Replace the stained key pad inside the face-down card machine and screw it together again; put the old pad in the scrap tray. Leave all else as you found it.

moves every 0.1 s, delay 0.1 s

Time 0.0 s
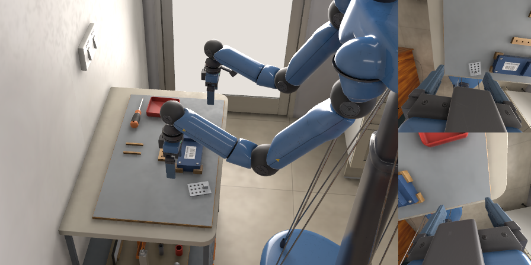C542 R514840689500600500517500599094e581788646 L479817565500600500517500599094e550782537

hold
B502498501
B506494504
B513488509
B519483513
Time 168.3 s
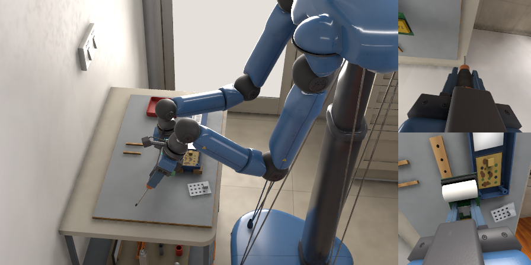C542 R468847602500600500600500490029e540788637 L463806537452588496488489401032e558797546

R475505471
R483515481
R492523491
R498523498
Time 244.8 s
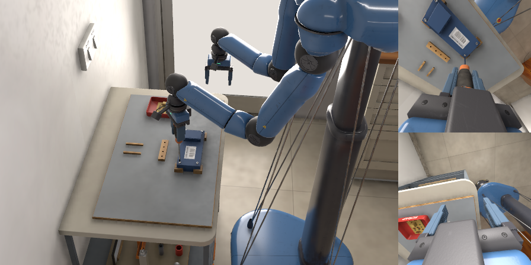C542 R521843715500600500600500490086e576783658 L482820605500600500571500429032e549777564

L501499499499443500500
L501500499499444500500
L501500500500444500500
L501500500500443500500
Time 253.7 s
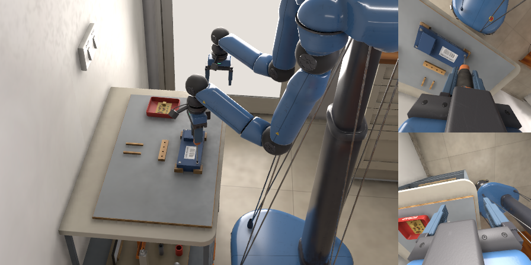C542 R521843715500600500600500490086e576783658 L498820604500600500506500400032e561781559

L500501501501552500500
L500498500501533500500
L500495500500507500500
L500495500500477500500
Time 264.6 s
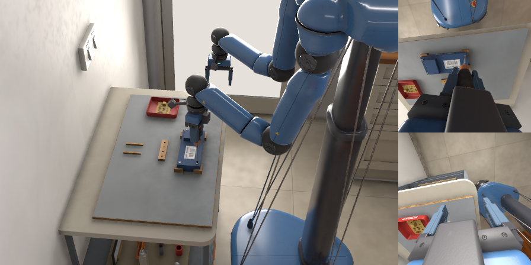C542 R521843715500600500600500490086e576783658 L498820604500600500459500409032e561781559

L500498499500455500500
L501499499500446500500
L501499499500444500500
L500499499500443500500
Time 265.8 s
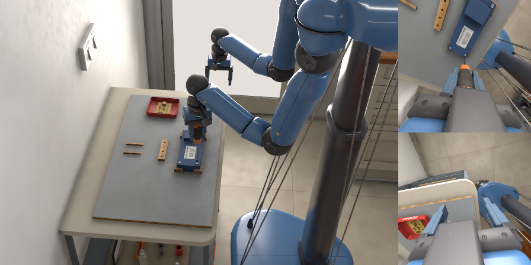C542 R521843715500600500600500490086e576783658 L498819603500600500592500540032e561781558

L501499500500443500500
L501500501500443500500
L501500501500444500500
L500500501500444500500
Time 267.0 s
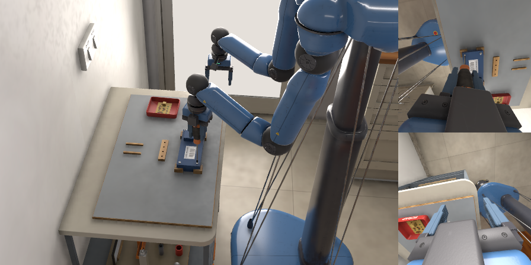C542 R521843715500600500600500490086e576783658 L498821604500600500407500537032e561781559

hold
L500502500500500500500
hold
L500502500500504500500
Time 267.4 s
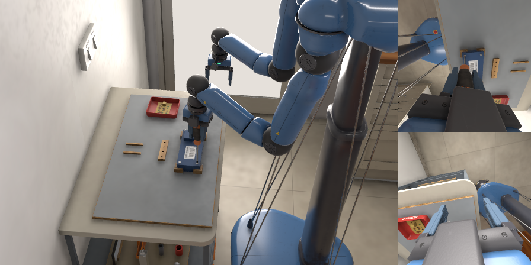C542 R521843715500600500600500490086e576783658 L498821604500600500407500536032e561781559

L500502500500525500500
L501502499500546500500
L501502499501555500500
L501502499500557500500
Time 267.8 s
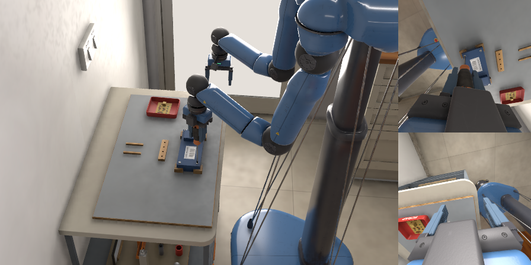C542 R521843715500600500600500490086e576783658 L499821604500600500441500581032e561781558

L500502499500558500500
L500502499500558500500
L500502499500558500500
L500502499500557500500
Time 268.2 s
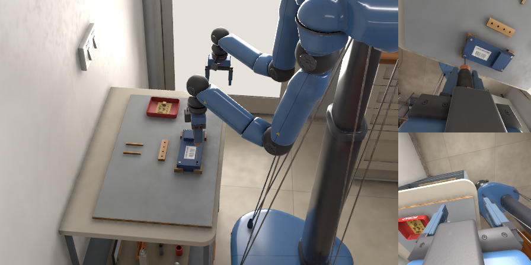C542 R521843715500600500600500490086e576783658 L499821604500600500513500599032e562781558

L499502499501558500500
L499502499501558500500
L499502499500557500500
L499502500500558500500
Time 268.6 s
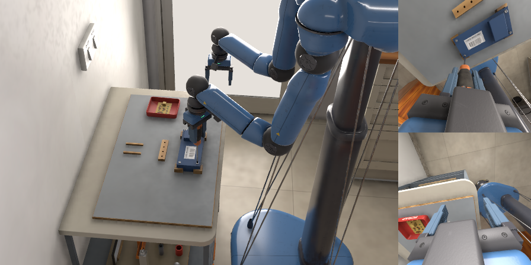C542 R521843715500600500600500490086e576783658 L498821603500600500590500544032e561781558

L499502500500558500500
L499502500501558500500
L499502500501557500500
L500502500501557501500
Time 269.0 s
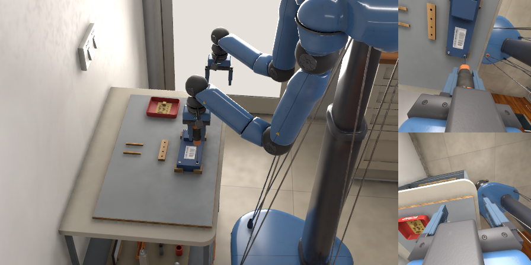C542 R521843715500600500600500490086e576783658 L498821603501600500592499461032e561781559

L500502501501558501500
L500502501500558500500
L499502501500558500500
L500502501500558500500
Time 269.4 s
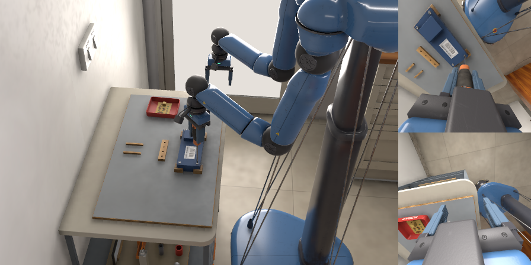C542 R521843715500600500600500490086e576783658 L498821603500600500539500408032e561781559

L500502501501558500500
L500502501501553500500
L500498500501533500500
L500495500500508500500
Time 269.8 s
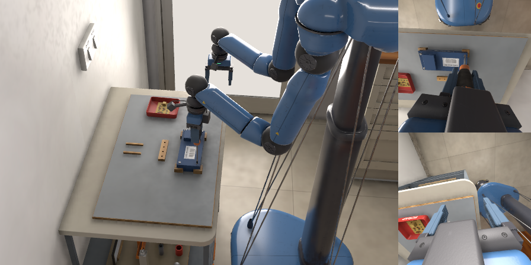C542 R521843715500600500600500490086e576783658 L498821604500600500459500409032e561781559

L500495500500479500500
L500498500500455500500
L501499499500446500500
L501499498500444500500
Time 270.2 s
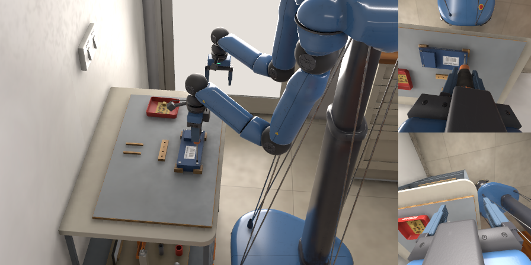C542 R521843716500600500600500490086e576783658 L498820604500600500503500400032e561781559

L500499499500444500500
L500500499500444500500
L501500500500443500500
L501500500500443500500
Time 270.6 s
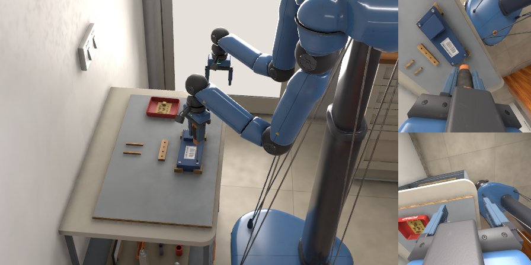C542 R521843715500600500600500490086e576783658 L498819603500600500578500437032e561781558

L501499500500444500500
L501499499500444500500
L501500500500443499500
L501500500500443499500
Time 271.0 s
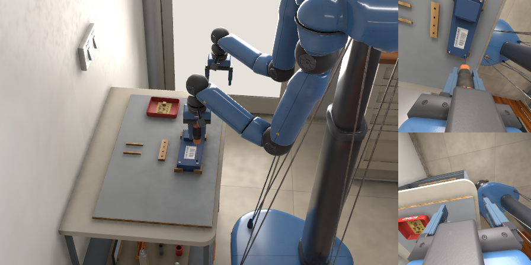C542 R521843715500600500600500490086e576783658 L498819603500600500595500530032e561781558

L501499500500443500500
L501499501500444500500
L501500501500444500500
L501500501500443500500
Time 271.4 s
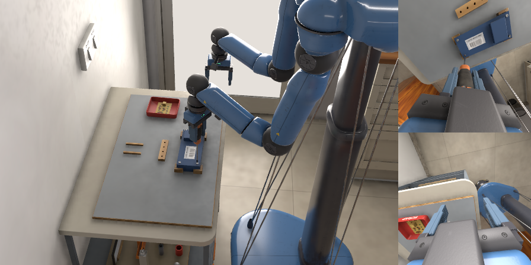C542 R521843715500600500600500490086e576783658 L498819603500600500549500587032e561781558

L500500501500443500500
L500500500500444500500
L500499500500444500500
L500499501500443500500
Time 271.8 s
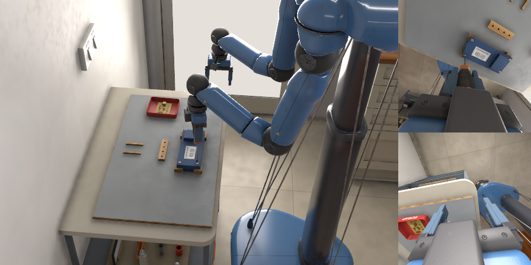C542 R521843715500600500600500490086e576783658 L499820604500600500464500593032e561781558

L500499501500444500500
L499500501500448500500
L499503500500468500500
L500506500500489500500
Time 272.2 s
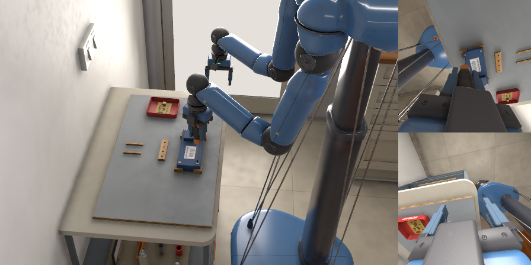C542 R521843715500600500600500490086e576783658 L498820604500600500409500540032e561781559

L501505500500498500500
hold
hold
L500502500500525500500
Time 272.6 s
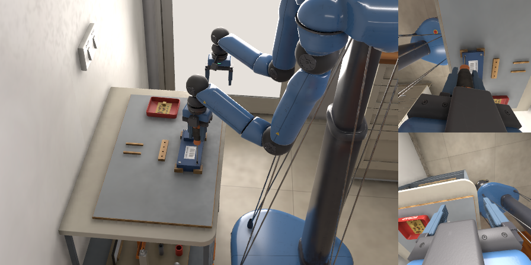C542 R521843715500600500600500490086e576783658 L498821604500600500407500536032e561781559

L501502499500549500500
L501502499500556500500
L500502499500557500500
L500502499500558500500
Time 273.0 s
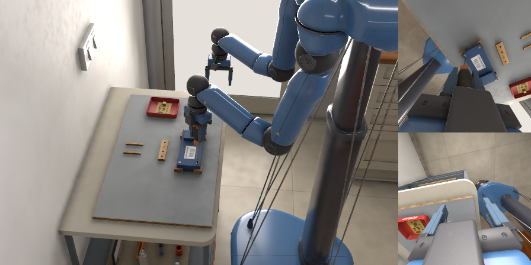C542 R521843715500600500600500490086e576783658 L499821604500600500450500587032e561781558

L500502499500558500500
L500502499500558500500
L500502499500557500500
L499502499501557500500
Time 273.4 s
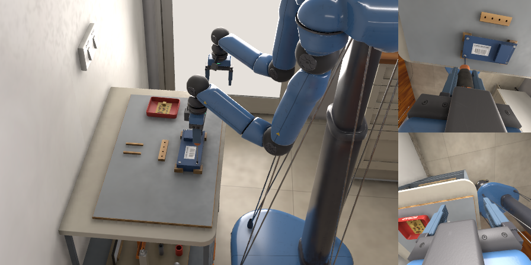C542 R521843715500600500600500490086e576783658 L499821603500600500544500590032e562781558

L499502499501558500500
L499502499500558500500
L499502500500558500500
L499502500500557500500
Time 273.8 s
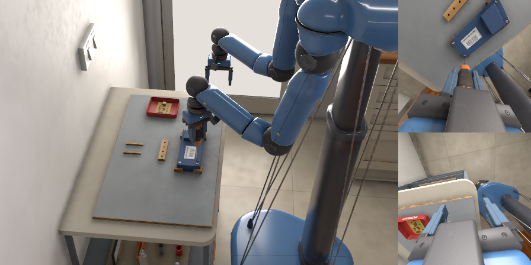C542 R521843715500600500600500490086e576783658 L498821603500600500597500524032e561781558

L499502500501558500500
L499502500501558500500
L500502500501558501500
L500502501500558501500
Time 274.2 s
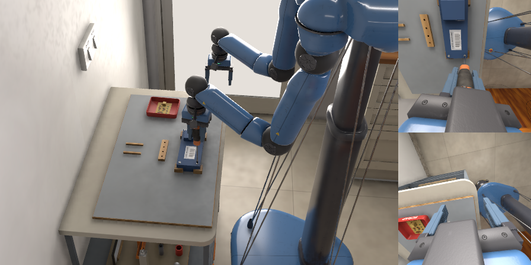C542 R521843715500600500600500490086e576783658 L498821603500600500581500441032e561781558

L499502501500557500500
L499502501500557500500
L500502501501558500500
L500502501501558500500
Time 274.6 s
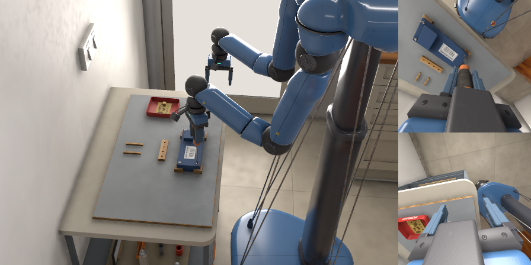C542 R521843715500600500600500490086e576783658 L498821604500600500508500400032e561781559

L500502501501554500500
L500498500500534500500
L500495500500508500500
L500495500500478500500
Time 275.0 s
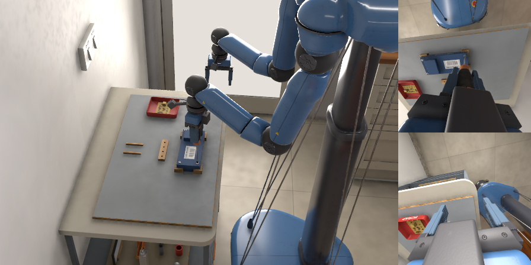C542 R521843715500600500600500490086e576783658 L498820604500600500459500409032e561781559

L500498499500455500500
L501499499500446500500
L501499499500444500500
L500500499500444500500
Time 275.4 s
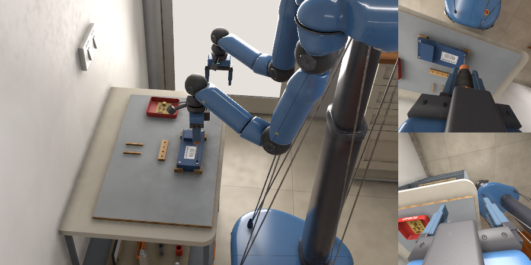C542 R521843715500600500600500490086e576783658 L498820603500600500535500406032e561781559

L500500499500444500500
L501499499500443500500
L501499500499443500500
L501500500499444500500
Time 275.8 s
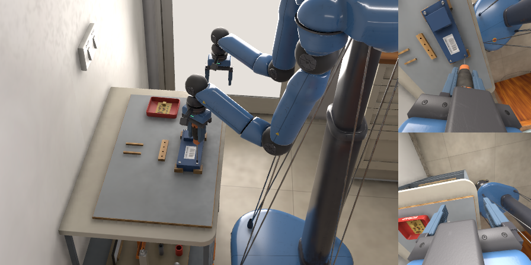C542 R521843715500600500600500490086e576783658 L498819603500600500590500456032e561781559

L501500500500444500500
L501499500500443500500
L501499500500443500500
L501500500500444500500
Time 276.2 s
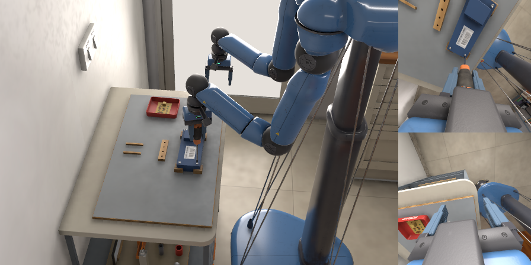C542 R521843715500600500600500490086e576783658 L498819603500600500587500550032e561781558

L501500501500444500500
L501499501500443500500
L501499501500443500500
L501500501500444500500
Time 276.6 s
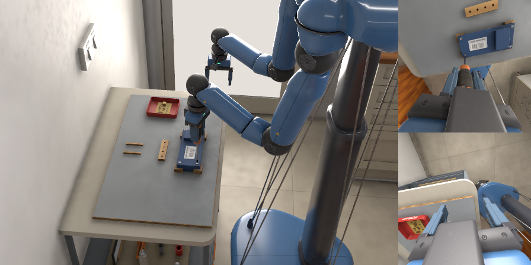C542 R521843715500600500600500490086e576783658 L499819603500600500518500598032e561781559

L500500501500443500500
L500500501500443500500
L499499501500444500500
L499499500500444500500
